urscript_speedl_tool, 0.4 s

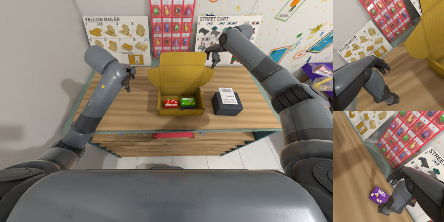R 261 432 621, 1 100 -2, -46 2 89, 69, tips 17 4 124, 27 89 125, 6 90 125, -16 90 121. L -189 407 423, 0 100 0, 2 0 -100, 73, tips 16 -2 124, 28 -91 125, 6 -91 125, -17 -91 121. Base. Head 0 58. Camera 550, 0 85 53, 100 0 0

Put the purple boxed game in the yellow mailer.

speedl(in_tool([-0.009, 0.030, 0.000, 0.00, 0.00, -0.02]), a=5) # right
rq_move(72) # right
set_thumb([0.000, 0.000, 0.000]) # right
set_index([0.000, 0.000, 0.000]) # right
set_middle([0.000, 0.000, 0.000]) # right
set_ring([0.000, 0.000, 0.000]) # right
speedl(in_tool([0.000, 0.000, 0.000, 0.00, 0.00, 0.00]), a=5) # left
rq_move(61) # left
set_thumb([0.000, 0.000, 0.000]) # left
set_index([0.000, 0.000, 0.000]) # left
set_middle([0.000, 0.000, 0.000]) # left
set_ring([0.000, 0.000, 0.000]) # left
set_base([0.000, 0.000, 0.000])
set_head([0.00, 0.00])
